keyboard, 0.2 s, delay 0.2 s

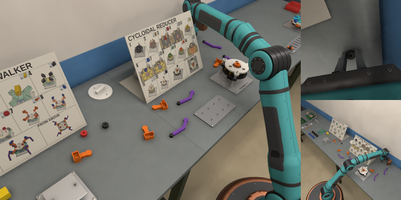R 260 728 1259, 0 100 0, -65 0 76, 24. Base. Camera 741, 5 69 72, 100 -7 0

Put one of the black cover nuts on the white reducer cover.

> d4 r32 s1 q5 x24
